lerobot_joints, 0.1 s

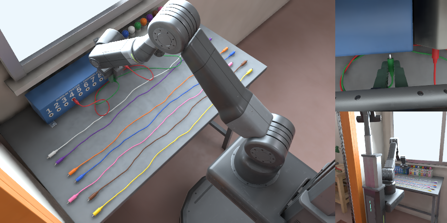R joints -16 55 70 -3 46 17, 686 105 851, 17 0 -99, 2 -100 0, 11. Torso joints 443. Base. Camera -32 518 1847, 38 -38 -84, -71 -71 0
{"j1.pos": -16.3, "j2.pos": 54.5, "j3.pos": 70.0, "j4.pos": -3.4, "j5.pos": 46.0, "j6.pos": 17.3, "grip.pos": 10, "t1.pos": 443.4, "forward.pos": 0.0, "left.pos": 0.0, "turn_left.pos": 0.0}

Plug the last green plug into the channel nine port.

{"j1.pos": -16.3, "j2.pos": 54.8, "j3.pos": 70.1, "j4.pos": -4.1, "j5.pos": 45.4, "j6.pos": 18.5, "grip.pos": 0, "t1.pos": 443.5, "forward.pos": -0.1, "left.pos": 0.0, "turn_left.pos": 0.0}
